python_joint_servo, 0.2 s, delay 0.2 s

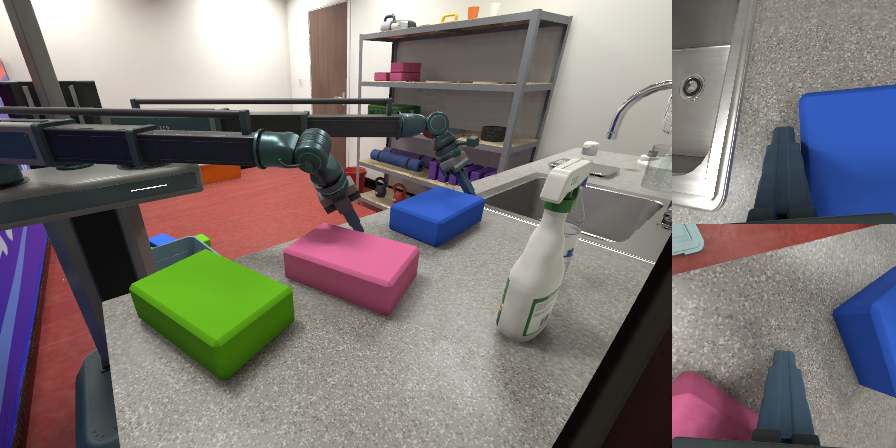R joints -44 184 227 25 -70 -115, 629 517 42, -3 52 -85, 44 77 46, 0. L joints 52 213 232 20 -60 -51, 699 889 49, 53 21 -82, 16 -98 -15, 0. Torso joints 667. Camera 1151 65 378, -73 54 -43, 60 80 -1
right.servo_j([-0.764, 0.184, 0.227, 0.441, -1.226, -2.008])
right.gripper.move(0.000)
left.servo_j([0.908, 0.213, 0.232, 0.342, -1.050, -0.886])
left.gripper.move(0.000)
torso.move(0.667)

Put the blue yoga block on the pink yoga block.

left.servo_j([0.867, 0.213, 0.232, 0.422, -1.103, -1.047])
left.gripper.move(0.001)
